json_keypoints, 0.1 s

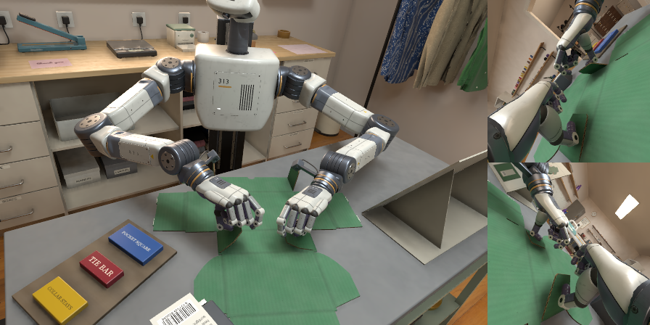R 672 -27 50, 45 29 -84, 44 75 49, 28, tips 15 17 106, 16 77 107, 6 44 75, -10 40 67, -22 39 60. L 671 84 25, 45 -28 -85, -50 71 -50, 27, tips 15 -18 106, 16 -76 108, 6 -44 74, -10 -40 66, -22 -39 59. Base. Camera 1174 -130 562, -83 15 -54, 11 99 10
{"right": {"points": [618.2, -61.5, 151.4, 661.5, -44.4, 38.2, 682.7, -8.6, 61.8], "thumb": [15.3, 17.3, 106.4], "index": [16.1, 76.7, 107.3], "middle": [6.0, 43.6, 74.7], "ring": [-10.1, 39.7, 66.7], "little": [-21.6, 39.0, 60.0]}, "left": {"points": [617.1, 117.2, 126.9, 659.3, 100.8, 13.3, 682.7, 67.2, 36.7], "thumb": [14.6, -17.7, 106.2], "index": [16.1, -76.2, 107.6], "middle": [6.0, -43.6, 74.1], "ring": [-9.8, -40.1, 66.0], "little": [-21.5, -39.2, 59.2]}, "base": [0.0, 0.0, 0.000]}

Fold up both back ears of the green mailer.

{"right": {"points": [607.9, -94.5, 177.0, 652.3, -80.2, 63.9, 670.7, -42.3, 85.9], "thumb": [16.3, 17.3, 106.4], "index": [16.0, 76.7, 107.2], "middle": [6.0, 43.6, 74.6], "ring": [-10.2, 39.8, 66.5], "little": [-21.3, 38.9, 60.1]}, "left": {"points": [616.0, 140.2, 155.6, 659.3, 124.0, 42.4, 680.7, 88.5, 65.6], "thumb": [16.3, -16.7, 106.2], "index": [15.6, -76.9, 107.7], "middle": [6.0, -43.6, 73.9], "little": [-21.3, -39.2, 59.3]}, "base": [0.0, 0.1, 0.000]}
